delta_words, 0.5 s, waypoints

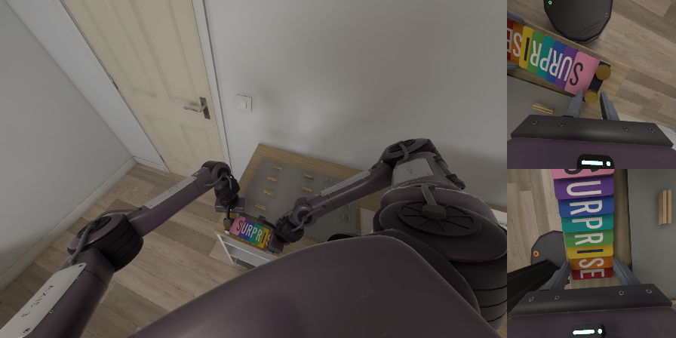R 71 739 203, -22 97 9, 37 0 93, 79. L -88 690 293, 0 100 0, -100 0 6, 32. Base. Head -26 52. Camera 754, 0 79 62, 100 0 0

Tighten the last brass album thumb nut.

R up 1 tipaway 0 close 3 L right 1 down 1 cw 4 close 13 B500499500
